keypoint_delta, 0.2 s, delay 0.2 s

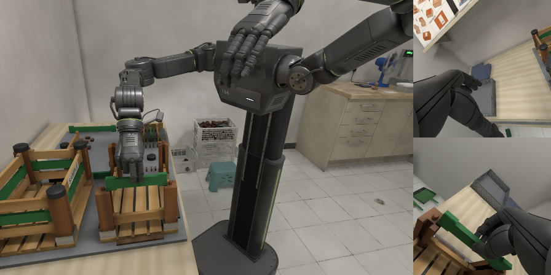R -154 361 509, -1 100 1, 23 1 -97, 5, tips 13 30 104, 20 47 105, 5 48 105, -9 36 47, -18 35 43. L 67 71 398, 0 100 0, 72 0 69, 81, tips 13 10 103, 18 -89 104, 3 -90 105, -11 -90 102, -24 -88 86. Base. Camera 570, 3 42 91, 100 -7 0

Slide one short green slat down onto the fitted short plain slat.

R500513500502499496500499505t502512496i498492497m500495498r500499500l501500501 L500500500500500500500500500 B500500500
